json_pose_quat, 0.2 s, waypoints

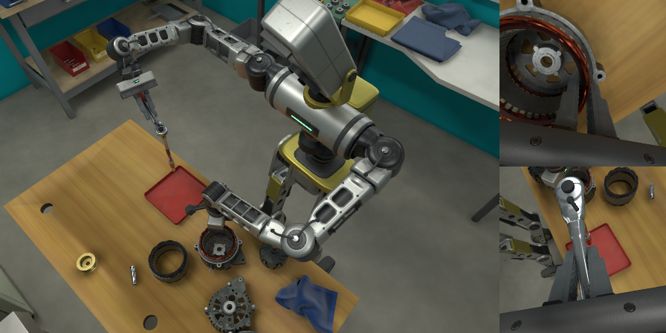R 368 -387 378, 11 64 -76, 98 -18 -1, 13. L 377 -66 92, -1 2 -100, -77 -64 0, 11. Base. Camera 655 383 1176, -39 -43 -82, -74 68 0
{"right": {"position": [0.368, -0.387, 0.378], "rotation": [0.224, -0.721, -0.601, -0.260], "gripper": 0.013}, "left": {"position": [0.377, -0.066, 0.092], "rotation": [0.005, -0.907, 0.422, 0.007], "gripper": 0.011}, "base": [0.000, 0.000, 0.000]}

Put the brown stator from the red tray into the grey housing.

{"right": {"position": [0.368, -0.387, 0.380], "rotation": [0.225, -0.721, -0.601, -0.262], "gripper": 0.000}, "left": {"position": [0.377, -0.067, 0.092], "rotation": [0.014, -0.906, 0.422, 0.003], "gripper": 0.000}}
